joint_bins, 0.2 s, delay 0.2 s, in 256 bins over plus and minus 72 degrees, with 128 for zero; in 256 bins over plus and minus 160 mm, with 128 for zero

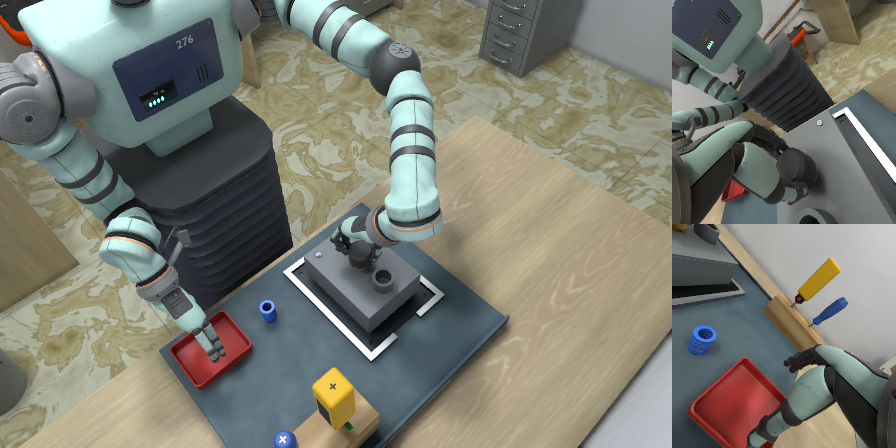R joints 8 -10 5 133 33 -118 31, 407 -215 103, -1 0 -100, 100 0 -1, 81, tips 13 -10 103, 18 89 104, 3 90 105. L joints 80 29 -69 60 155 -122 -71, 486 78 138, 0 0 -100, 93 36 0, 38, tips 12 -12 104, 18 -64 105, 3 -62 105. Torso joints 252. Base. Camera 864 -262 877, -49 37 -79, 66 75 -5

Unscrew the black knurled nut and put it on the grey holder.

128 128 128 128 128 128 128 255 128 128 128 128 128 128 128 128 128 121 141 130 150 105 164 156 73 128 128 128 128 128 128 128 128 128 128 128 128 128
